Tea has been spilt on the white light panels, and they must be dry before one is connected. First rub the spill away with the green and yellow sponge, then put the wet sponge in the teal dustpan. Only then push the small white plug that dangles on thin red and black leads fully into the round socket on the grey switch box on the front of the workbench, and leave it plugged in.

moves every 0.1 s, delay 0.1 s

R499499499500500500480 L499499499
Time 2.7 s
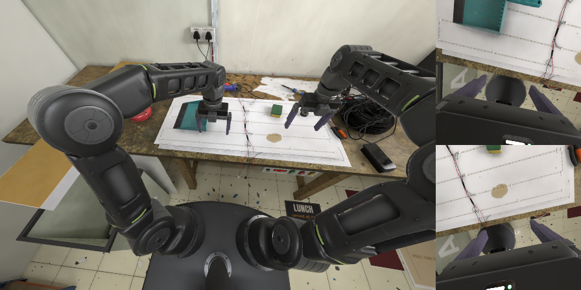C556 R585618347500600500599500490110e578543263 L494631352500600500599500490110e445542286

R500503507502501499500
R502510520505502499500
R504517533508503498500
R505521543511504498500
R505523548512504498500
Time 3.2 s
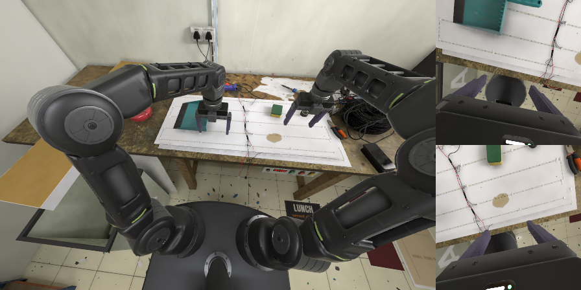C556 R586624358502600508599499486091e578544268 L494631352500600500599500490110e445542286

R506523550512504497500
R506524550513504497500
R506523550514504497500
R506522549514505496500
R506523549514505496500
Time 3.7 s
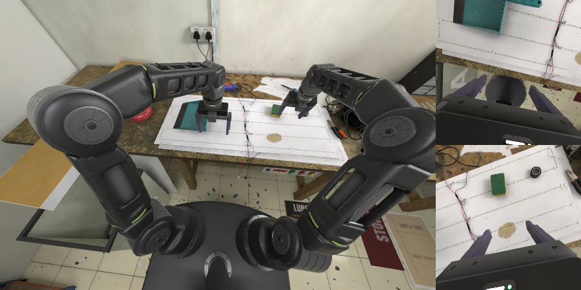C556 R590637386508595529598498478090e578551282 L494631352500600500599500490110e445542286

R506523549514505497500
R505523549512504498500
R505523549511503498500
R506523548511503497500
R505519541510503497500
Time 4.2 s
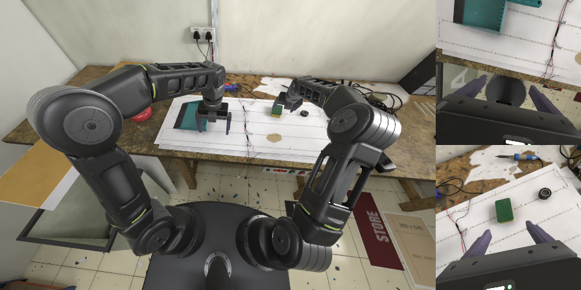C556 R593651413515587547595499470090e576562299 L494631352500600500599500490110e445542286

R503513529508502498500
R502507516505502499500
hold
hold
hold
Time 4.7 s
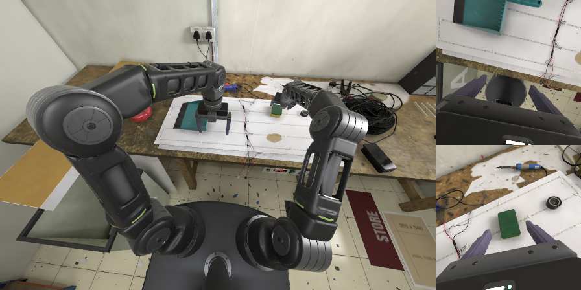C556 R595657424519582554594500467090e573572307 L494631352500600500599500490110e445542286

hold
hold
hold
R499498499
hold
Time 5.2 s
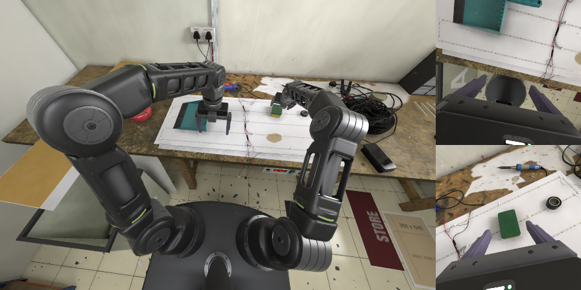C556 R595657424519582554594500467090e573571307 L494631352500600500599500490110e445542286

hold
R500501500
R502511506
R503523512500499500500
R503529511
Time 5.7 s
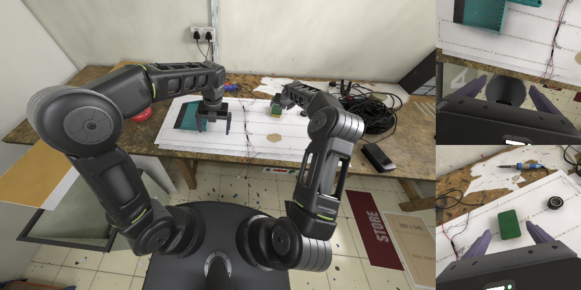C556 R595660426519582554594500467090e573574309 L494631352500600500599500490110e445542286

R502528506
R501523502
R500518500
R499510499
hold
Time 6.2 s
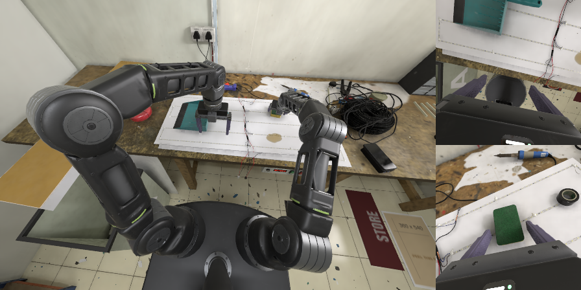C556 R596673428519582554595500467090e573584314 L494631352500600500599500490110e445542286

hold
R499498499500500500460
R500499499500500500460
R500499499500500500460
hold
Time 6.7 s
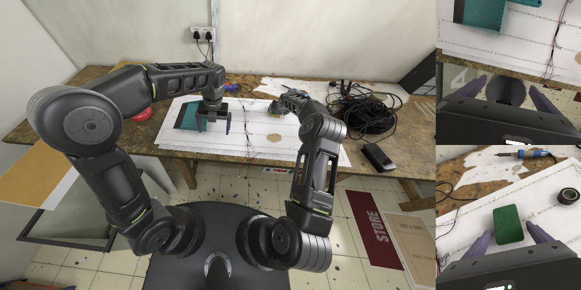C556 R596674428519582554595500467090e573584314 L494631352500600500599500490110e445542286

hold
R499499499501500500464
hold
hold
hold
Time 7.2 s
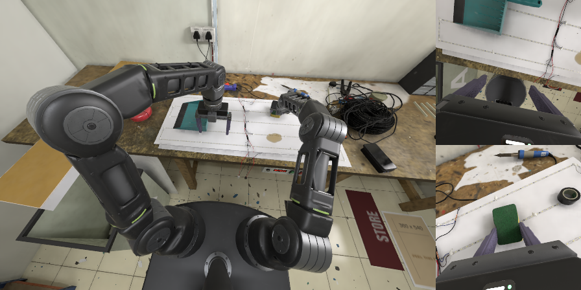C556 R596674428519582555595500468051e573584314 L494631352500600500599500490110e445542286

hold
R500497499
R500485499
R499474500
R499479500
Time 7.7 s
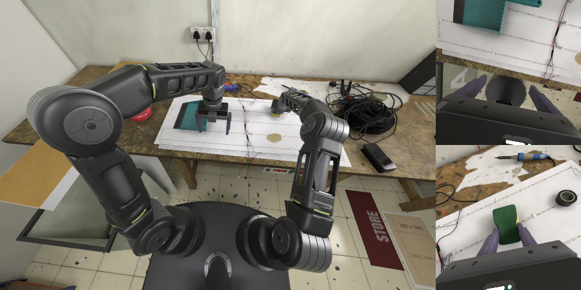C556 R596669428519582555595500467046e573582313 L494631352500600500599500490110e445542286

R500492499
hold
hold
R500500488500494500500
R501500477500488500500
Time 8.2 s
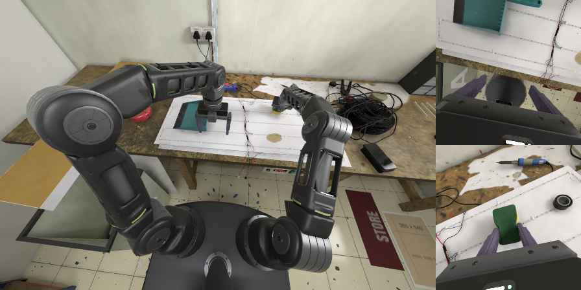C556 R596666428518582555595500469046e573580312 L494631352500600500599500490110e445542286

R503499471500484500500
R502500468499482500500
R502500466500481500500
R502500465500481500500
R503500465500481500500
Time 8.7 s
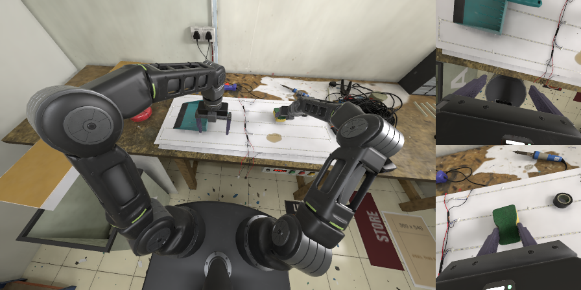C556 R597667412501582558600500500046e588572299 L494631352500600500599500490110e445542286

R502500465500480501500
R502500465499480501500
R502500465499481500500
R502500465500481500500
R503501465500481501500
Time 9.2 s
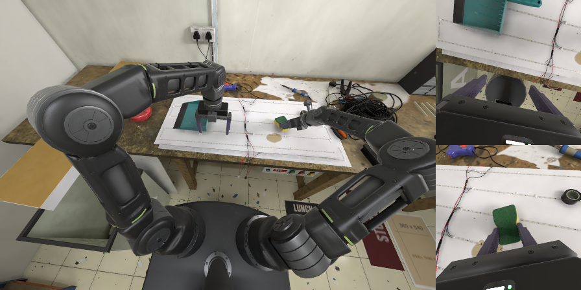C556 R599667393481582554594499535046e604572283 L494631352500600500599500490110e445542286

R502505469500483501500e521515478
R501510475500486501500
R500516485500492501500
R497518493
R480511494
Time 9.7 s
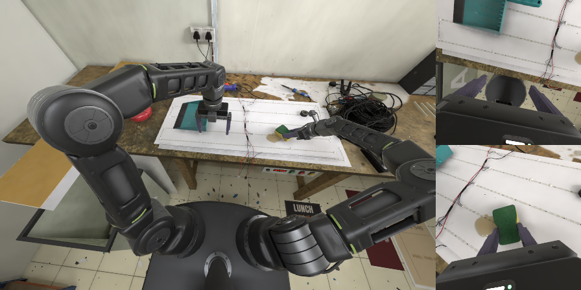C556 R600673381468582548583500556046e613578273 L494631352500600500599500490110e445542286

R463504491
R453502490
R453502489
R453501489499499500500
R459501490
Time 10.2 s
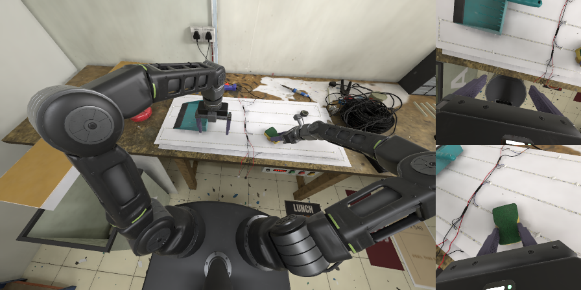C556 R580675377468582548583500556046e610572274 L494631352500600500599500490110e445542286

R490501497
R525501504
R543501507
R546501508
R546500509
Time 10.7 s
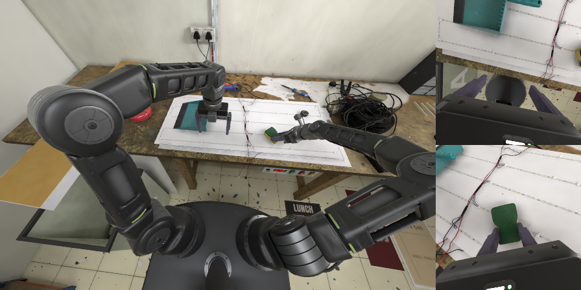C556 R585675378467582547582500557046e610573274 L494631352500600500599500490110e445542286

R540501507
R509501500
R476501494
R459500491
R453500489
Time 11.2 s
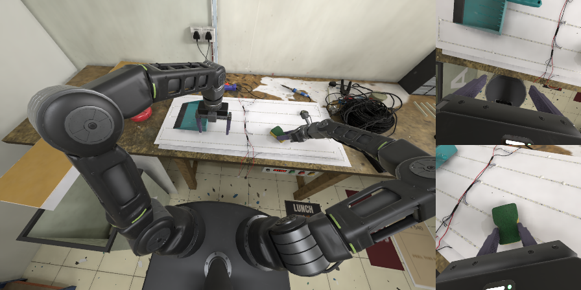C556 R590675379467582548583500556046e612577273 L494631352500600500599500490110e445542286

R453501489
R454498490 L499500499
R460481494
R468466497
R482473499
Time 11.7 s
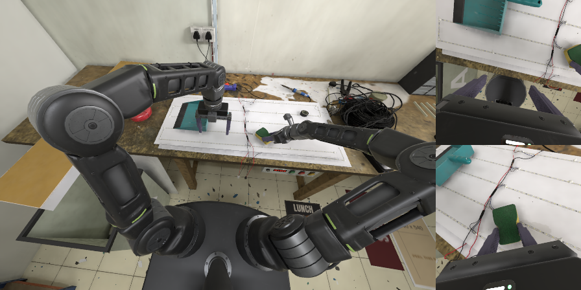C556 R567669375468582548583500556046e604566275 L494631352500600500599500490110e445542286

R493491499
R499499500
hold
hold
R490495499500494500500 L501500502501505498480
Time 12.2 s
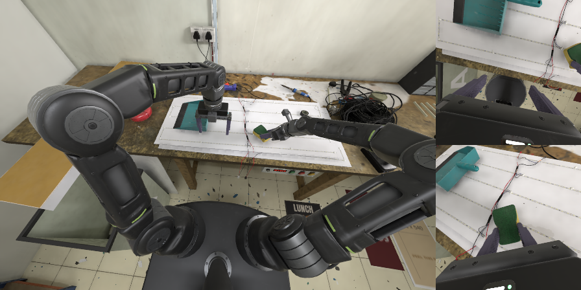C556 R564665375468582547583500556046e600561274 L494631352500600500599500490110e445542286

R480491499500487500500 L504502505503510496500
R474489499500484500500 L506503508504513495500
R472488499500482500500 L507503509504516495500
R471488499500481500500e507514510 L508503509505517494500
R472487499501481500500 L508504509505517494500
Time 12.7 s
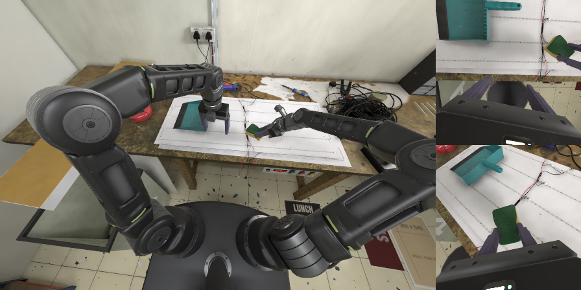C556 R553660375457582537565500576046e602565276 L497633356508600505594494467090e444542287

R472487498500482500500 L508504509504517494500
R472488498500482500500 L508504509504517494500
R472488498500481500500 L508503509505517493500
R473488498500482501500 L508503508505517493500
R475489498500484501500 L507503508505517494500
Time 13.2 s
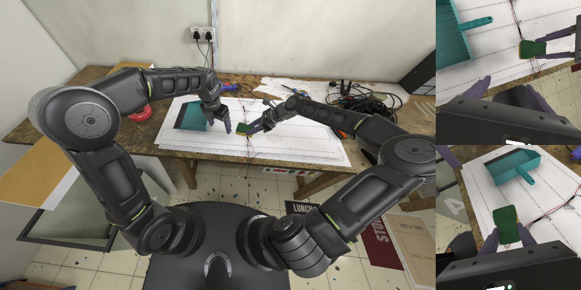C556 R538654374446582519534500594046e603571284 L502635362522597508577488438090e442543289

R481492498500487500500 L508503508505517494500
R489495499500492500500 L508503509504517494500
L508503509504517494500
L508504508505517494500
L508503507505517494500
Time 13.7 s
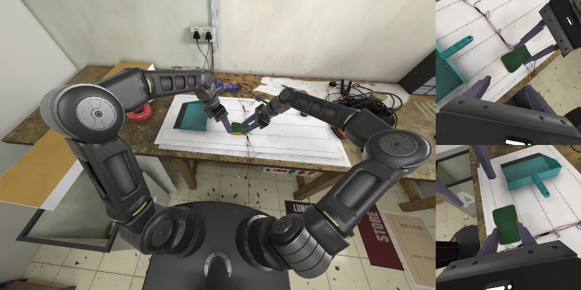C556 R531651374444582510518500598046e601575290 L507638367535593506551487415090e441546294

L508503508505517493500
L508503508505517493500
L508503508505517494500
L508503507504517494500
L508503507504517494500
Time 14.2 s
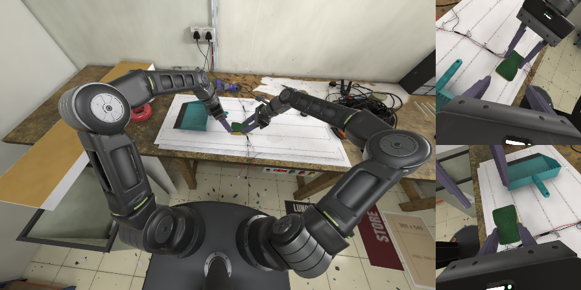C556 R531651374443582510519500598046e601575290 L511639371546589502523490403090e439551301

L507503507505517494500
L507503507505517494500
L507503507504516494500
L506503505503513495500
L504502503503509496500
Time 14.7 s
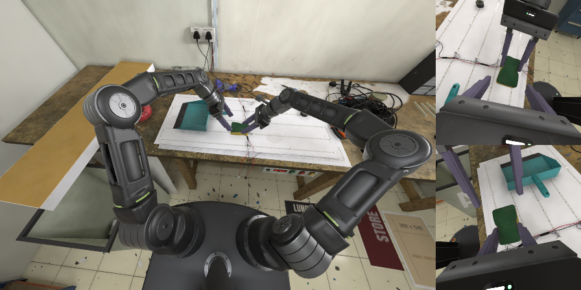C556 R531651374443582510519500598046e601575290 L516642376555583491487498401090e438559310

L501500501502504498500
hold
L500499498500500500500
hold
R499499499
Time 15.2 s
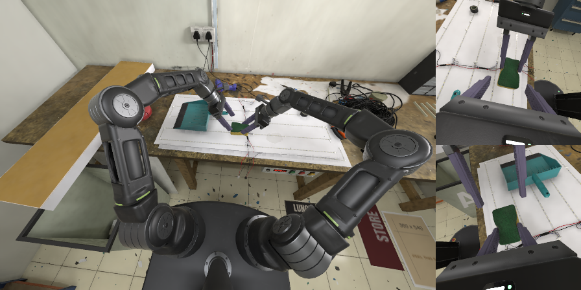C556 R531651374443582510519500598046e601575290 L516642377556582489481500402090e438561313

hold
L499499499
R499499499
L499499498
hold
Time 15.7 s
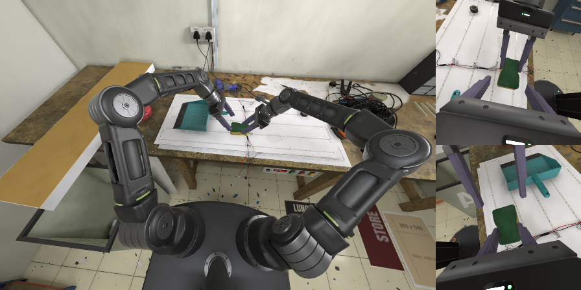C556 R531651373443582510519500598046e601575290 L516642376556582489481500402090e438561313

hold
hold
L505509498
L511518496
L514522496
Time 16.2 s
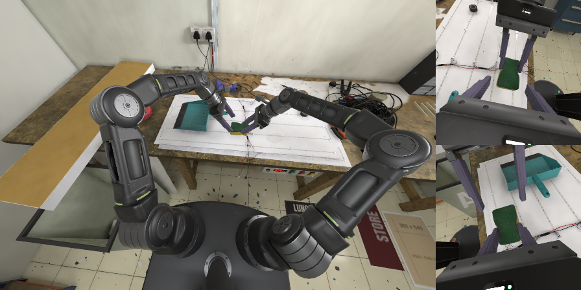C556 R531651373443582510519500598046e601575290 L518645376556582489481500402090e438562313

L512520496
L507512496
hold
hold
L499499500500500500460
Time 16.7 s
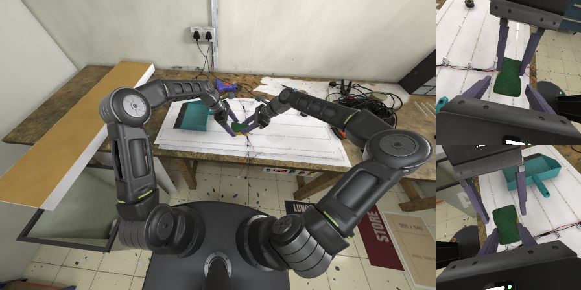C556 R531651373443582510519500598046e601575290 L522652374556582489481500402090e440564316

L499499500500500500460
L499499499500500500460
hold
L500499499500500500460
L500499499500500500466
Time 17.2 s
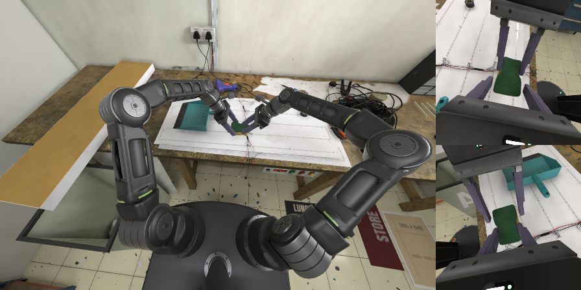C556 R531651373443582510519500598046e601575290 L522652375556582489481500402075e440564316

hold
hold
hold
L499500499500500500497
R499499499500500500536
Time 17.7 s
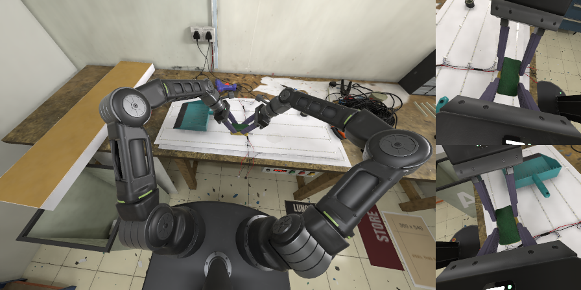C556 R531651373443582510519500598046e601575290 L522652375556582489481500402045e440564316

hold
R500499499 L500499499
hold
hold
R499499499
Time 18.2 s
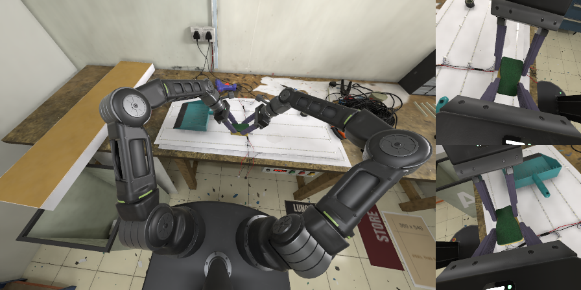C556 R531651373443582510518501598059e601575290 L522652375556582489481500402045e441564316

hold
L499499499
R500499499
R508488497
R519474494500500500460 L499499500
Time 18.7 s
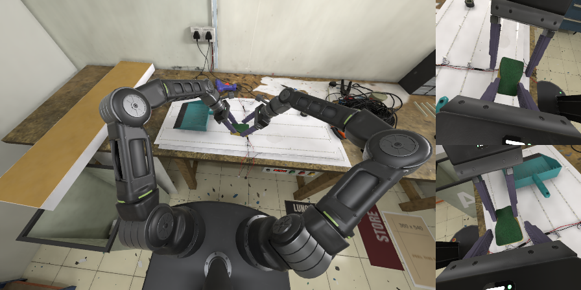C556 R531651373443582510518501598082e601575290 L522652375556582489481500402045e441564316

R526478486498504497500 L492499504500497500500
R529491478496509494500 L482499511500492500500
R528502472494513493500 L470499519500487500500
R528510469493514491500 L462499525500484500500
R529513468493515491500 L457500528500482500500
